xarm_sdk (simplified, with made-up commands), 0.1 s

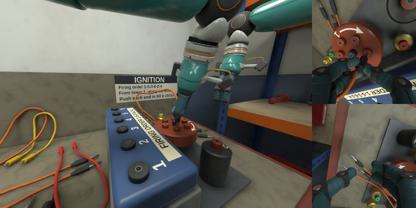R 535 -266 996, -4 12 -99, -64 76 12, 26, tips 0 -22 145, 12 21 147, -12 21 147. L 475 -88 977, 40 11 -91, -85 42 -32, 1, tips 0 6 142, 12 -15 145, -12 -9 144. Base. Head -4 13. Camera 200 -7 1072, 97 -7 -23, -7 -100 0
right.set_servo_cartesian([534.5, -266.1, 996.1, 173.3, 2.5, -140.1])
right.set_gripper_position(175)
right.move_thumb(0.0, -22.2, 145.2)
right.move_index(11.5, 21.0, 146.9)
right.move_middle(-11.5, 20.7, 146.5)
left.set_servo_cartesian([475.5, -88.3, 977.0, -160.4, 15.2, -111.2])
left.set_gripper_position(6)
left.move_thumb(0.0, 6.1, 142.1)
left.move_index(11.5, -15.3, 145.1)
left.move_middle(-11.5, -8.6, 144.4)
base.move(0.0, 0.0, 0.0)
head.move(-4.3, 13.4)

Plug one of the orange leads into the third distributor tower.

right.set_servo_cartesian([535.1, -266.2, 995.4, 173.2, 2.4, -140.1])
right.set_gripper_position(174)
right.move_thumb(0.0, -22.1, 145.2)
right.move_index(11.5, 21.5, 147.0)
right.move_middle(-11.5, 20.7, 146.0)
left.set_servo_cartesian([475.5, -87.3, 962.0, -160.9, 15.0, -111.3])
left.set_gripper_position(0)
left.move_thumb(0.0, -10.4, 132.8)
left.move_index(11.5, 0.7, 139.0)
left.move_middle(-11.5, 4.4, 137.7)
